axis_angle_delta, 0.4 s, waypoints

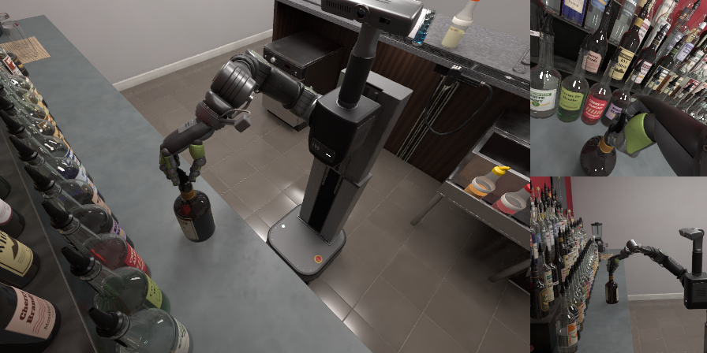R 606 -33 227, 25 22 -94, 87 -47 12, 17, tips 17 34 112, 25 66 113, 6 68 114, -11 61 111, -28 63 99. Camera 723 324 650, -45 -45 -77, -73 68 3

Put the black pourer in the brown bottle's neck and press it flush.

position: 0.2 0.1 -2.1; rotation: -0.42 0.91 -0.02 1.0; gripper: 0.2; thumb: 0.5 3.1 -1.7; index: -0.2 -1.8 -0.5; middle: 0.0 -1.1 -0.3; ring: 0.0 0.0 0.0; little: 0.0 0.0 0.0
